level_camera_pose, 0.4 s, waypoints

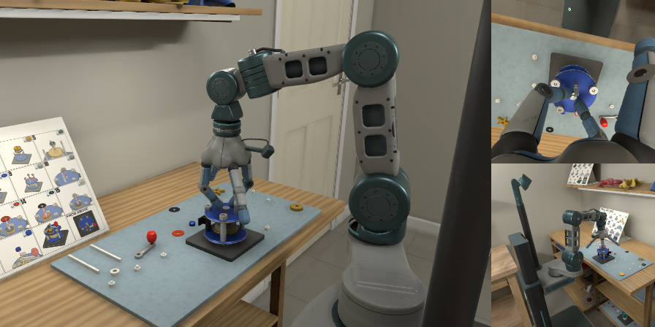R -35 398 892, 0 100 0, -94 0 -35, 13, tips 0 -16 157, 124 0 138, 0 16 157, -124 0 138. Base. Camera 507, 1 32 95, 100 -2 0
R491599473500600500406500465013t500500500i500500500m500500500r500500500 B500500500

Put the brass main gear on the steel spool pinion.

R494594476500600499406500465027t500488500m500512500
